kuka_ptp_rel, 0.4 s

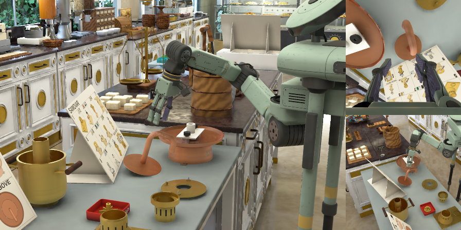R joints 44 107 -61 113 -77 100 -103, 659 130 201, 27 7 -96, 3 100 8, 60. Torso joints 552. Base. Camera -338 1616 668, 52 -82 -25, -84 -54 0

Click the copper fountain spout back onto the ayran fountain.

PTP_REL {A1 -2.29, A2 0.40, A3 -0.39, A4 -0.37, A5 -0.85, A6 -0.17, A7 -12.79}
SET_torso({t1 -1.1})
